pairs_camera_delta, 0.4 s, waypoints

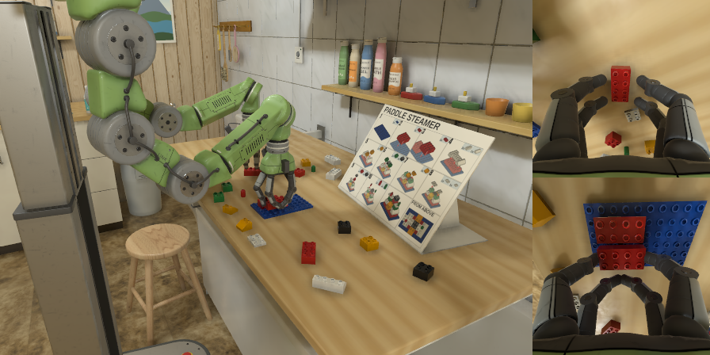R 33 68 1092, 1 94 35, 90 -17 41, 56, tips 18 -35 146, 18 37 146, -18 4 145, -18 -5 146. L -51 -54 1392, 1 93 36, 3 -36 93, 41, tips 19 29 147, 18 -28 147, -18 -29 147, -18 29 147. Base. Camera 1360, -2 -93 -36

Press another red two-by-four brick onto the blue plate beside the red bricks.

R: position x=+1 y=+1 z=-1 grip=-15 thumb thumb_x=+0 thumb_y=+35 thumb_z=-13 index index_x=+0 index_y=-50 index_z=-22 middle middle_x=+0 middle_y=-40 middle_z=-33 ring ring_x=+0 ring_y=+40 ring_z=-32 | L: position x=+0 y=+0 z=+0 rotation rx=+0.1 ry=+0.0 rz=+0.0 grip=+1 thumb thumb_x=+0 thumb_y=-1 thumb_z=-1 index index_x=+0 index_y=+0 index_z=+0 middle middle_x=+0 middle_y=+1 middle_z=+0 ring ring_x=+0 ring_y=+0 ring_z=+0 | base forward=+0 left=+0 turn_left=+0.0
